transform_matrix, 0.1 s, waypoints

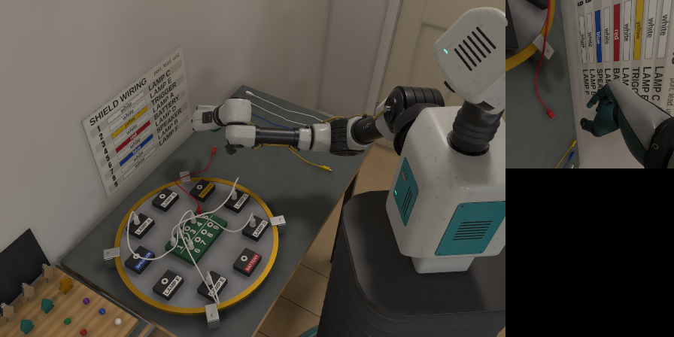R 467 -577 135, -6 -63 -78, 100 -8 -1, 13, tips 15 26 124, 15 66 125, 6 43 74, -10 40 66, -22 39 59. Base. Camera 394 565 1142, -4 -69 -72, -100 6 0
matrix: 0.058 0.997 -0.059 0.467 0.775 -0.082 -0.627 -0.577 -0.630 -0.009 -0.777 0.135; gripper: 0.013; thumb: 0.015 0.026 0.124; index: 0.015 0.066 0.125; middle: 0.006 0.043 0.074; ring: -0.010 0.040 0.066; little: -0.022 0.039 0.059
base: 0.000 0.000 0.000

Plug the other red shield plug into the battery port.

matrix: 0.126 0.986 -0.110 0.459 0.759 -0.167 -0.629 -0.588 -0.638 -0.004 -0.770 0.099; middle: 0.006 0.044 0.073; little: -0.021 0.039 0.058
